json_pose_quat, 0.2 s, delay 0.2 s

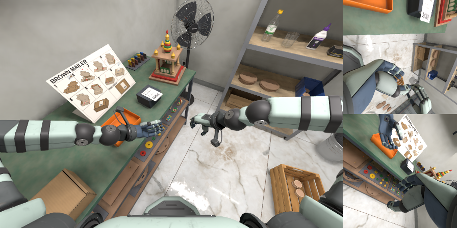R 436 -117 955, 3 5 -100, 70 71 5, 40, tips 13 13 105, 17 65 105, 4 66 105, -10 66 102. L 444 51 995, 36 -93 9, -24 -1 97, 26, tips 13 -20 104, 18 -59 105, 3 -59 105, -11 -59 102. Base. Head 0 52. Camera 129 0 1466, 61 0 -79, 0 -100 0
{"right": {"position": [0.436, -0.117, 0.955], "rotation": [0.006, 0.381, 0.924, 0.027], "gripper": 0.040, "thumb": [0.013, 0.013, 0.105], "index": [0.017, 0.065, 0.105], "middle": [0.004, 0.066, 0.105], "ring": [-0.010, 0.066, 0.102]}, "left": {"position": [0.444, 0.051, 0.995], "rotation": [0.703, 0.675, 0.047, 0.219], "gripper": 0.026, "thumb": [0.013, -0.020, 0.104], "index": [0.018, -0.059, 0.105], "middle": [0.003, -0.059, 0.105], "ring": [-0.011, -0.059, 0.102]}, "base": [0.000, 0.000, 0.000], "head": [0.001, 0.909]}

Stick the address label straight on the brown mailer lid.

{"right": {"gripper": 0.039, "index": [0.017, 0.066, 0.105], "middle": [0.003, 0.065, 0.105]}, "left": {"position": [0.495, 0.065, 0.982], "rotation": [0.677, 0.657, 0.162, 0.289], "gripper": 0.027}, "head": [0.002, 0.907]}
